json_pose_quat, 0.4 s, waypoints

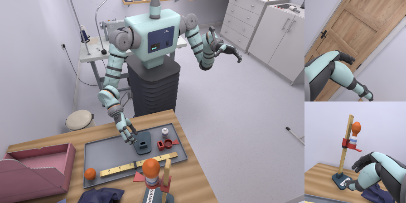R 532 -415 215, 53 36 -77, 80 -51 32, 33, tips 13 16 104, 18 62 105, 3 62 105. L 497 85 396, 61 -79 -5, -80 -61 -1, 81, tips 13 10 103, 18 -89 104, 3 -89 105. Base. Camera 870 -519 760, -61 35 -71, 51 86 -3
{"right": {"position": [0.532, -0.415, 0.215], "rotation": [0.012, -0.798, -0.497, -0.340], "gripper": 0.033, "thumb": [0.013, 0.016, 0.104], "index": [0.018, 0.062, 0.105], "middle": [0.003, 0.062, 0.105]}, "left": {"position": [0.497, 0.085, 0.396], "rotation": [0.303, 0.646, -0.324, 0.621], "gripper": 0.081, "thumb": [0.013, 0.010, 0.103], "index": [0.018, -0.089, 0.104], "middle": [0.003, -0.089, 0.105]}, "base": [0.000, 0.000, 0.000]}

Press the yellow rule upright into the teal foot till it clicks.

{"right": {"position": [0.544, -0.420, 0.101], "rotation": [0.106, -0.788, -0.590, -0.144], "thumb": [0.013, 0.017, 0.104], "middle": [0.004, 0.062, 0.105]}}
